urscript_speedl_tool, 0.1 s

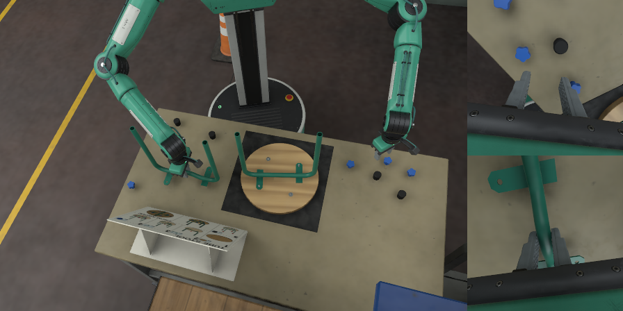R -355 1374 697, 0 100 0, -28 0 -96, 19. L 401 1313 701, -1 100 1, -88 0 -48, 42. Base. Camera 1431, -10 87 48, 99 12 0

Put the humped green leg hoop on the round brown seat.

speedl(in_tool([0.019, -0.019, -0.026, 0.03, -0.01, -0.13]), a=5) # right
rq_move(235) # right
speedl(in_tool([0.000, 0.000, 0.000, 0.00, 0.00, 0.00]), a=5) # left
rq_move(159) # left
set_base([0.000, 0.000, 0.00])
